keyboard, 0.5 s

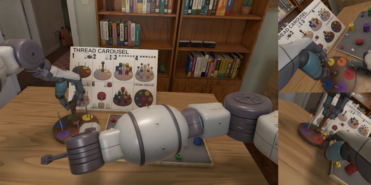R -158 522 477, -4 96 28, -9 -29 95, 0, tips 44 96 117, 40 136 150, 8 50 80. L -247 398 590, 0 100 0, -53 0 -85, 20, tips 23 -38 153, 34 -78 154, 8 -79 154. Camera 530, 1 50 86, 100 -3 0

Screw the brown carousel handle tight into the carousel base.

L> r2 q2 z2 thumb 0 17 5 index 1 -7 2 middle 0 -8 3
